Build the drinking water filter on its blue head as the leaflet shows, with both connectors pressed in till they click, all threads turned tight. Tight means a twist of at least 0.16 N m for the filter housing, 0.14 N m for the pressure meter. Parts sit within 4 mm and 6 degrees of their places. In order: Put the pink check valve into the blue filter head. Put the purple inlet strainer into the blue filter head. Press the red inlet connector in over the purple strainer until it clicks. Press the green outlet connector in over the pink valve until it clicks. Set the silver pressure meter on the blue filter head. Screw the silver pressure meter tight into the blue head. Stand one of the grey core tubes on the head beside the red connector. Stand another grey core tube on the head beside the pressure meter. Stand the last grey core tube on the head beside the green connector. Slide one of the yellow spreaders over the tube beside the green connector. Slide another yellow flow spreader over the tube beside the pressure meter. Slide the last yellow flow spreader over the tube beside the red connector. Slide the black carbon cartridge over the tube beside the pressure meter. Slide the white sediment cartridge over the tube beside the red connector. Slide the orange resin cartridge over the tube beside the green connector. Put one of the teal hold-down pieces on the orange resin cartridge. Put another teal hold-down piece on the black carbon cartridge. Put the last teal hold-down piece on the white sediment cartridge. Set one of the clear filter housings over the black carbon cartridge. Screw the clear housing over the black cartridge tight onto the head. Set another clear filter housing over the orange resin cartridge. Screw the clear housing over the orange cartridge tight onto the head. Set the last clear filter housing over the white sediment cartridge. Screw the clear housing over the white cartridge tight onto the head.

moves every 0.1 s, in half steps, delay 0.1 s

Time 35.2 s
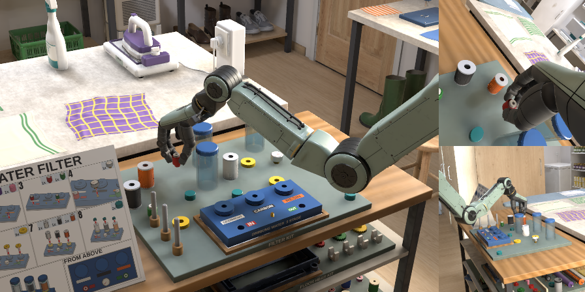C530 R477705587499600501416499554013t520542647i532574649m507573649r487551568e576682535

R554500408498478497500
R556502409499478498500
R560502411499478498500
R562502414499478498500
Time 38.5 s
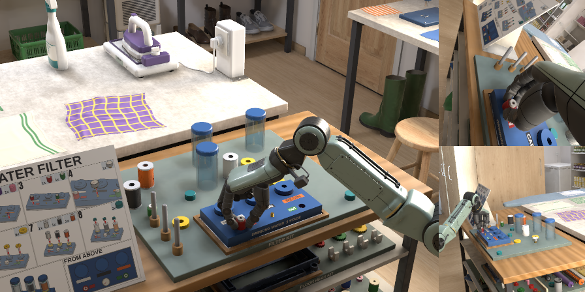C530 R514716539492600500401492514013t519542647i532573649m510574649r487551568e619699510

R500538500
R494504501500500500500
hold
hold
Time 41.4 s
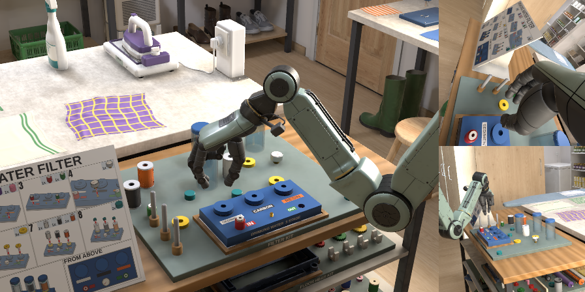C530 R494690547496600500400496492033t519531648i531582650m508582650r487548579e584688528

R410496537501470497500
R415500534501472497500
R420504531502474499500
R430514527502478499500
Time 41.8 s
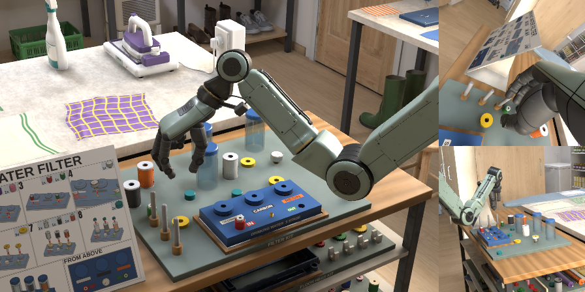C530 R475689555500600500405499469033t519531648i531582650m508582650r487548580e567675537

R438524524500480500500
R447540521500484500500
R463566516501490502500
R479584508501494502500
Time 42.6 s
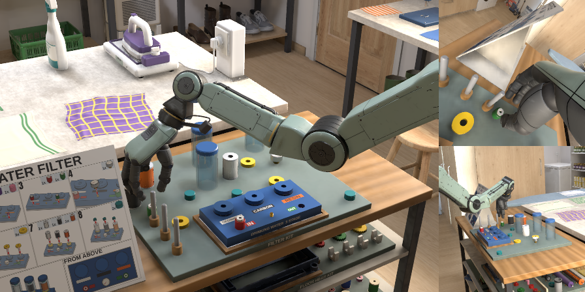C530 R460712561501600500411501454033t519531648i531582650m508582650r487548580e560667541

hold
R502506499
hold
hold
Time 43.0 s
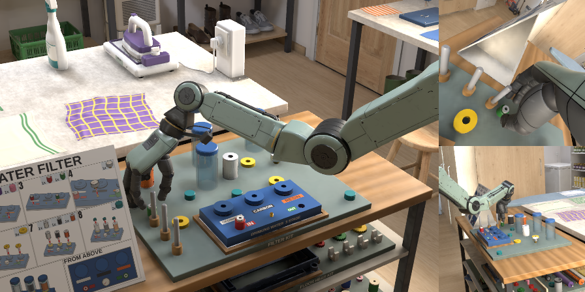C530 R460715561501600500411501454033t519531648i531582650m508582650r487548580e561668540

R500512500
R501526502t500501500i500497500m500498500
R501528502t500502500
R500522500t501511498i499494498m500494498r500501497
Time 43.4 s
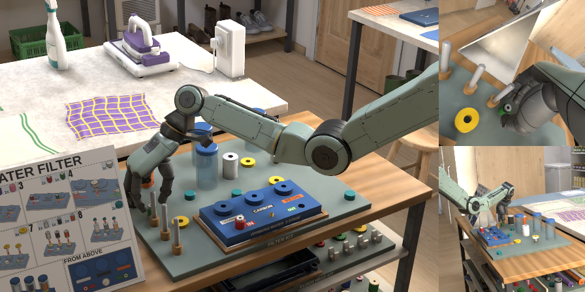C530 R460719561501600500411501455031t519531648i531581650m508581650r487548580e561668540

R500516500t500501501i500497500m500497500r500501500
R500508500t500499500i500499500m500499500r500500501
R500502500t501508498i499495499m500496499r500500499
Rt500501500i500499500m500499500r500499501
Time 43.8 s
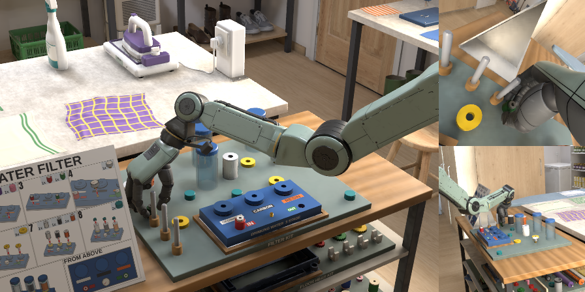C530 R460722561501600500411501454024t519534648i531577650m508578650r487549579e561669540

Rt500503500i500499500m500499500r500499500
R500500500t501511497i499494498m500495498r500500498
Rt502523492i498488496m499489495r500500496
Rt502524491i498487496m499488495
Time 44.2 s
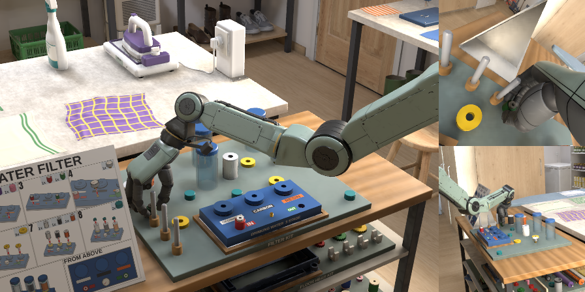C530 R460722561501600500411501455016t520540647i530575649m508575649r487548578e561669540

Rr500500497
Rt502516495i499490498m500492498r500500497
Rr500500497
Ri499490497r500501497
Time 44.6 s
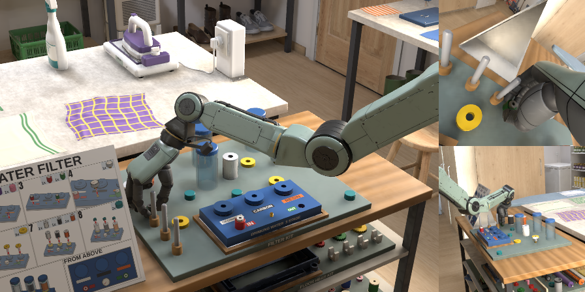C530 R460722561501600500411501455015t520540647i530574650m507574649r487548573e561669540

Rr500501497
R500496500t501519494i498489496m500490496r500501497
R500474500
R501448502r500501498
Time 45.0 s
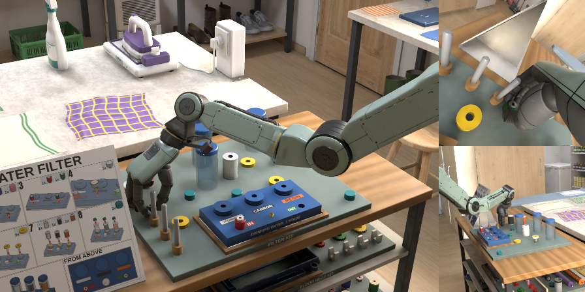C530 R460721561501600500411501455015t520540648i530573649m508573649r487549570e561668540

R509426506
R522418512500502500500t502521493i499489497r500502499
R551442530500506500500t502524491i499487496m500489495r500502499
R581476544499508498500t503527490i498485495m499487495
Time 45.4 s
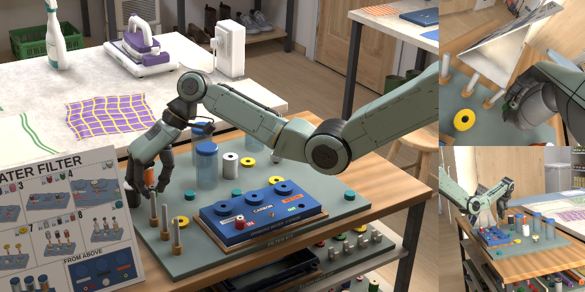C530 R463705563500600501410500456014t520540648i531573650m508573649r487551568e563670542

R598494548497510499500t503529489m499486494
R603500542497510499500
R605502534499512498500
R607502525501512497500
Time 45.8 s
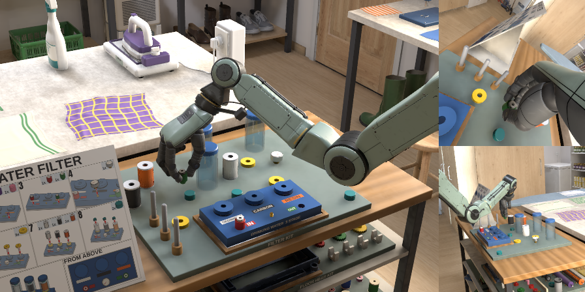C530 R485703573499600500407499463013t520541648i531573650m507573649r487552567e578680543

R609504517501512497500
R611504509499512498500
R612504499499512498500
R611506490499512498500
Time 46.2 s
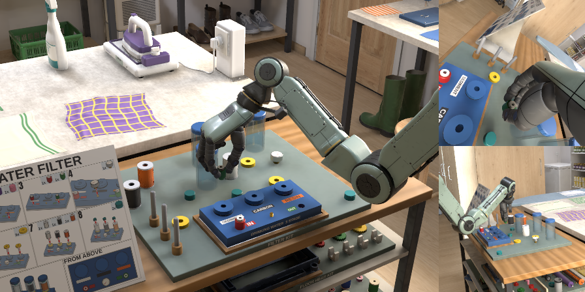C530 R509703576499600500404499472013t520541648i531573650m507573649r487552567e594690538

R608506478498510497500
R606506470498510497500
R601510466499510498500
R595512460499510498500
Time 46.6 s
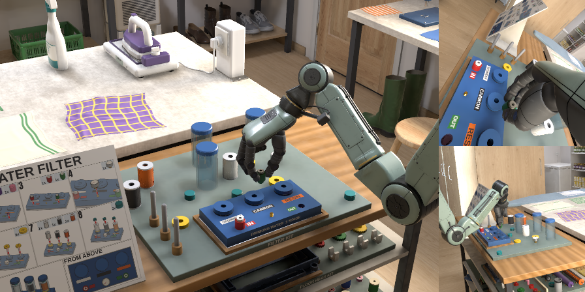C530 R532704571499600500402499480013t520541648i531573650m507573649r487552567e610697527

R582512458500508496500
R566514462500506496500
R543518474499504498500
R524520485
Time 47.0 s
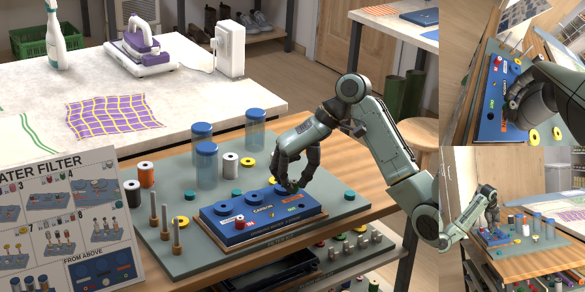C530 R549707563500600500401500486013t520541648i531573650m507573649r487552567e621699515

R510514494499502498500t502525490i497486495m500488495
Rt502518493i498489496m501491496
hold
hold
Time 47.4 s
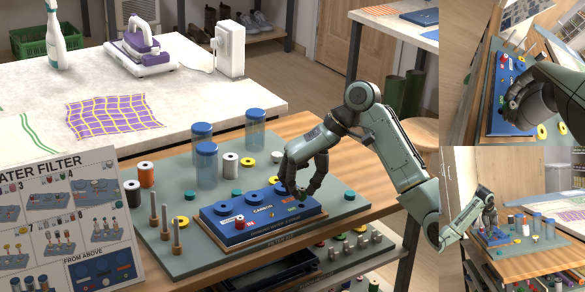C530 R551709562500600500401500488014t520540648i531573650m508573649r487552567e623700513

R500502500t503527490i497486495m499488495
R500508500498500504500t503529489i497485495m499487495
R502512499496500505500i497485494m499487494
R503512501496500505500
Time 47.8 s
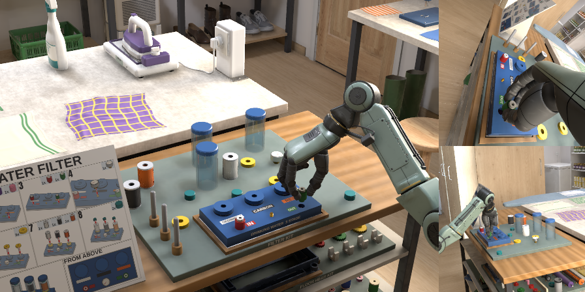C530 R551711562498600499401498488013t520541647i532573650m508573649r487552567e623700512

R502510499498500504500
R502510499498500504500
R500510500
R500512500
